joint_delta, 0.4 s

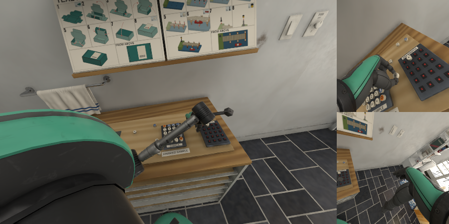R joints 130 29 -71 89 -96 106 -122, 482 -72 1281, 0 0 -100, 100 0 0, 96, tips 15 -12 123, 21 106 124, 4 106 125, -13 107 122, -28 104 102. L joints 21 23 -18 117 -7 -104 61, 490 253 822, 0 -1 -100, -70 -71 1, 5, tips 15 -33 124, 16 -61 125, 7 -45 63, -10 -42 56, -22 -42 51. Torso joints 225. Base. Head 43 34. Camera 129 61 1284, 51 56 -65, 67 -73 -10

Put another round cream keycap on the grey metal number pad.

R499500500501500500501500 L652356420274366399702495t501489497i501511497m500500500r500500500l500500500 B500500500
